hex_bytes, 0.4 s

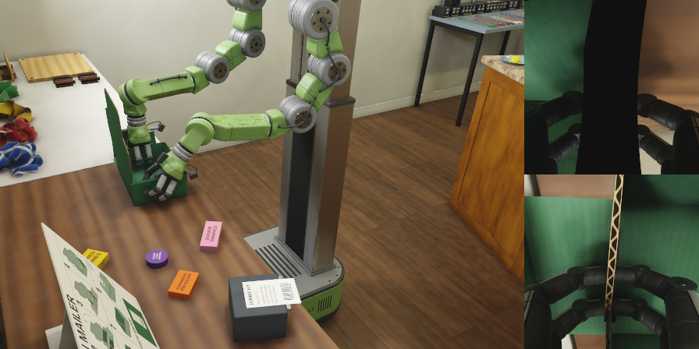R -386 795 1431, 0 100 0, 48 0 -88, 0, tips 19 -8 130, 18 5 130, -18 5 129, -18 -10 129. L -311 771 1198, -61 74 -29, 43 0 -90, 5, tips 18 8 128, 18 -12 127, -18 -12 129, -18 8 128. Base. Camera 800, 2 50 87, 100 -3 0

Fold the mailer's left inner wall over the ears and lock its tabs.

8057FF7FC800800800FFF80080080080080080080080080080080080086D802872800800800FFB80B86083480077A84F800780860800887861800800800
